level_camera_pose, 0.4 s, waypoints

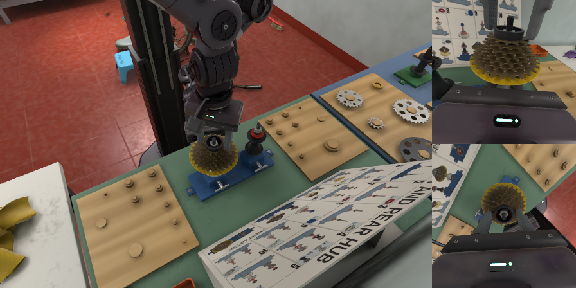R -3 466 365, 0 100 0, -96 0 28, 54. L -4 554 368, 24 21 -95, -97 0 -25, 24. Base. Camera 653, 0 80 61, 100 0 0
R499617341500600500404500528054 L499639342524521405403500475024 B500500500

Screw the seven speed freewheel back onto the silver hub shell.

R499617342500600500404500529032 L499638342524521405403500475000
